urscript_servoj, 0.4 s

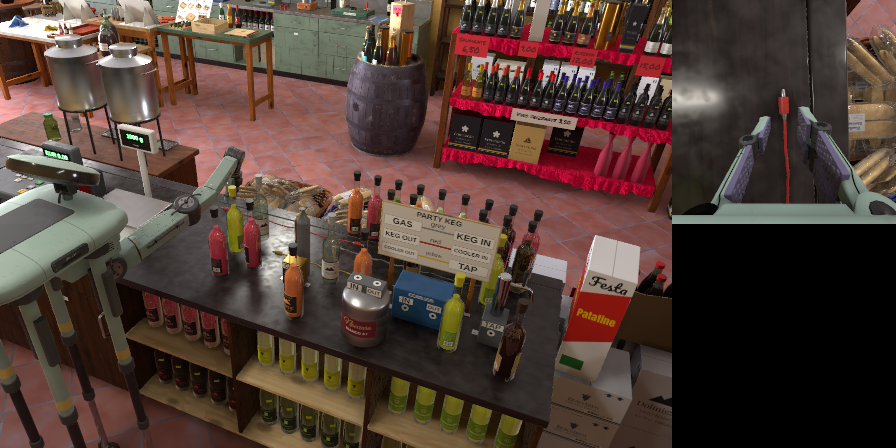R joints 18 98 -76 28 -83 96 -78, 947 9 84, 9 28 -96, 100 -1 9, 34. Torso joints 617. Base. Camera -753 -1344 1306, 76 36 -54, 44 -90 3
servoj([0.3226, 1.7190, -1.3261, 0.4824, -1.4552, 1.6727, -1.3696])
rq_move(182)
set_torso([0.617])
set_base([0.000, 0.000, 0.0000])

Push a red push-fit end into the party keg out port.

servoj([0.3268, 1.6958, -1.3267, 0.4931, -1.4551, 1.6521, -1.4125])
set_base([0.000, 0.000, -0.0001])
